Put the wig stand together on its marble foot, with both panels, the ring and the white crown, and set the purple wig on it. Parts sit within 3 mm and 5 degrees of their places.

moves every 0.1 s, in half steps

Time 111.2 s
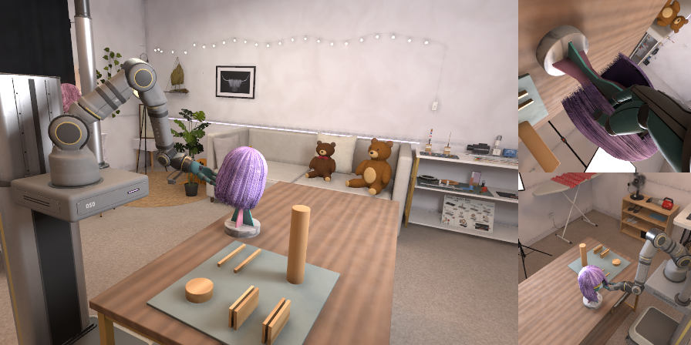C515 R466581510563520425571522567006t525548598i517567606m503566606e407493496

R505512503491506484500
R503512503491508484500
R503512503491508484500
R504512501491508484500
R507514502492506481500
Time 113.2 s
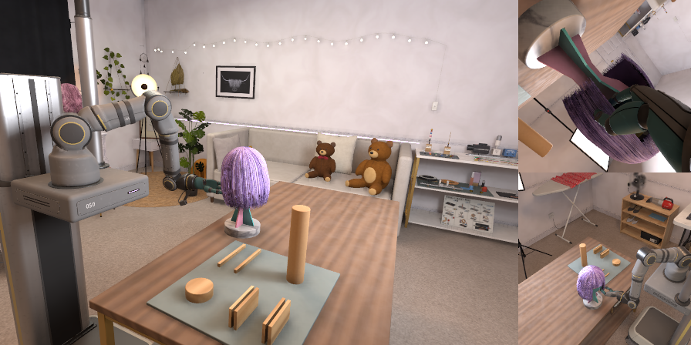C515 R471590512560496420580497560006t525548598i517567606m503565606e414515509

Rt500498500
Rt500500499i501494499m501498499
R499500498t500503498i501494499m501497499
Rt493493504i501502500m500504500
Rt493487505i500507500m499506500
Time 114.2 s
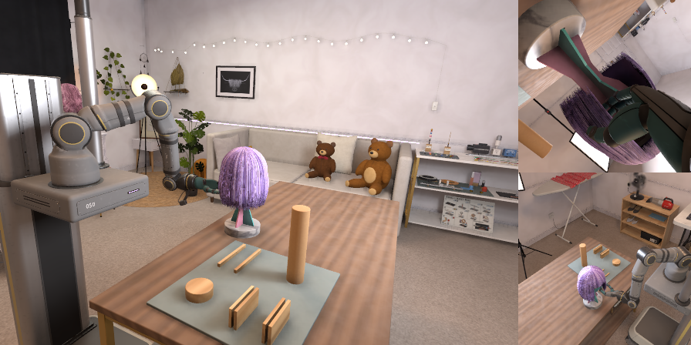C515 R471590512560496420580497560035t517524604i518572605m503571604e414515508

Rt494492500
hold
Rt498497500
hold
hold
R500498508
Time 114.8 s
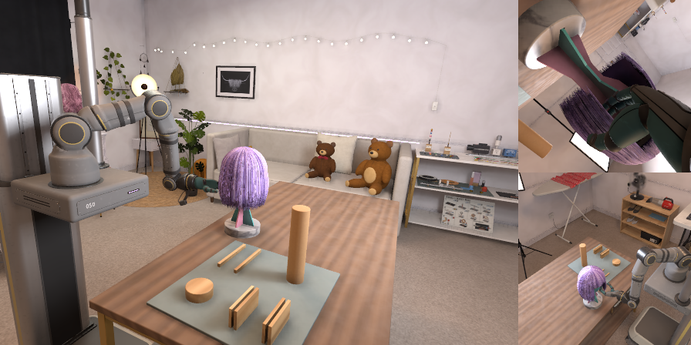C515 R471590512560496420580497560042t512517605i518571605m503571605e414515508

R500498519
R490498535t500501500
R481498546
R467498556
R459500563
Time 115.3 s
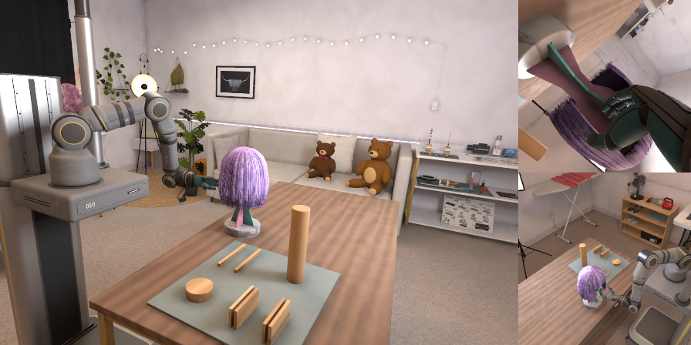C515 R468589520560496420580497560041t512518605i518571605m503571605e413516512

R450500563
R448500562
R455500550
R465500536e475504529
R482498518e479498521
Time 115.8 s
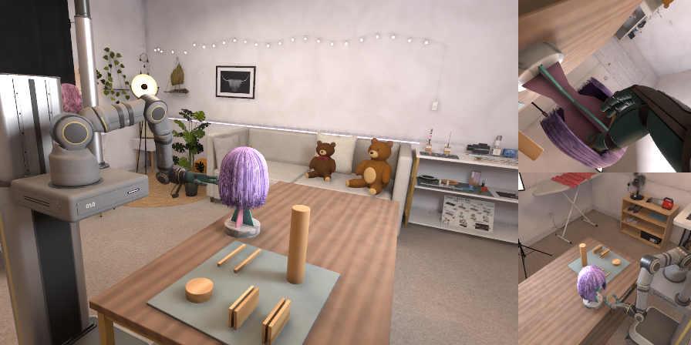C515 R458590533560496420580497560041t512518605i518571605m503571605e408519518

hold
hold
hold
R486500510t501492500i500498500m500498500
R474500525t501486500i500504500m500504500e479504521
R456500541t501482500i500510500m500510500e464506534
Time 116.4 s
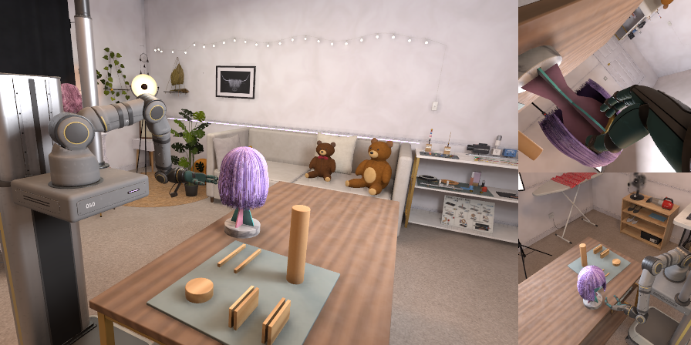C515 R455590535560496420580497560047t512512605i518571605m503571605e406519521

R450498547t500481500i500515500m500515500e454504539
R451498544t500483499i500512500m500515500e453506537
R461498537i500508499e463506528
R475498522i500504499
R488500510
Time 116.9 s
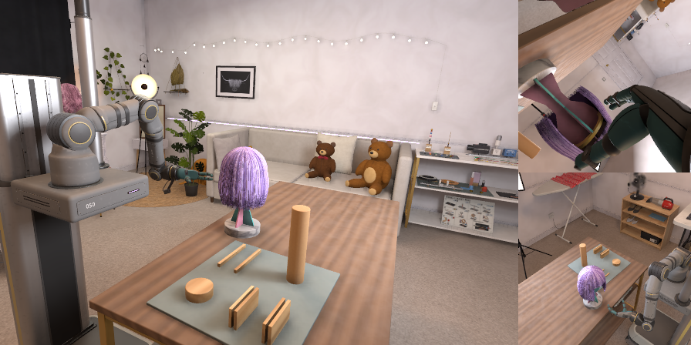C515 R446589544560496420580497560081t513490603i518588605m503589606e397520528

Rt500499500
hold
hold
hold
hold
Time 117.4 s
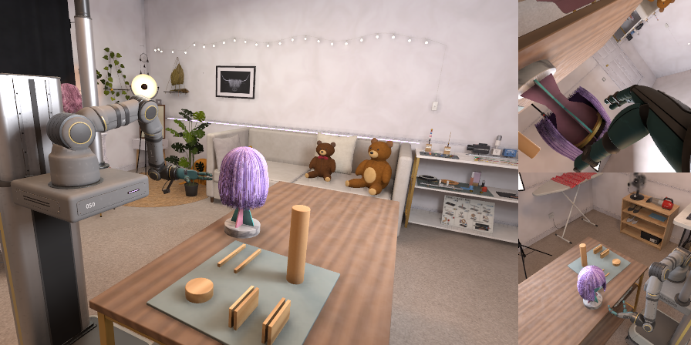C515 R446590545560496420580497560081t513489603i518589604m503590605e397520528

hold
hold
hold
hold
hold
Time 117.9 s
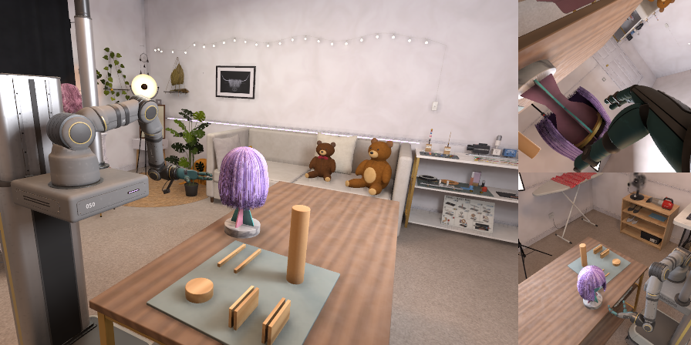C515 R446590545560496420580497560081t513489603i518589604m503590605e397520528

done
